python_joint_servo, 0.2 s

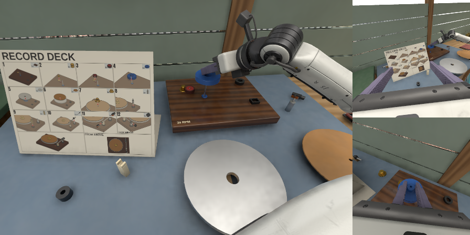R joints 30 69 -14 121 -129 68 37, 564 -373 161, 82 1 -58, 1 -100 -1, 29. L joints 27 55 49 132 -65 99 9, 328 280 348, 65 -67 -35, -71 -70 3, 128. Torso joints 279. Base. Head -26 44. Camera 144 -36 432, 65 -32 -69, -44 -90 0
right.servo_j([0.518, 1.210, -0.246, 2.119, -2.249, 1.196, 0.639])
right.gripper.move(0.029)
left.servo_j([0.475, 0.965, 0.853, 2.301, -1.137, 1.722, 0.157])
left.gripper.move(0.128)
torso.move(0.279)
base.move(0.000, 0.000, 0.000)
head.move(-0.460, 0.761)

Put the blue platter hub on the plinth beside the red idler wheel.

right.servo_j([0.490, 1.217, -0.236, 2.119, -2.247, 1.168, 0.639])
right.gripper.move(0.000)
left.servo_j([0.474, 0.965, 0.854, 2.301, -1.137, 1.723, 0.156])
